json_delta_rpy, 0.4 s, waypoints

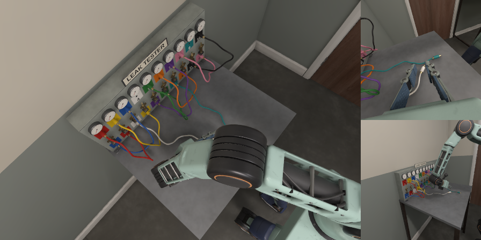R 435 -2 89, -12 -82 -55, -99 14 0, 29. Base. Camera 319 224 938, 30 -21 -93, -75 -65 -10

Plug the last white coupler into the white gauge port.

{"arm": {"position": {"x": 9.0, "y": -25.2, "z": -36.1}, "rotation": {"roll": 0.3, "pitch": -0.1, "yaw": -27.6}}, "base": {"forward": 0.1, "left": 0.0, "turn_left": 0.0}}
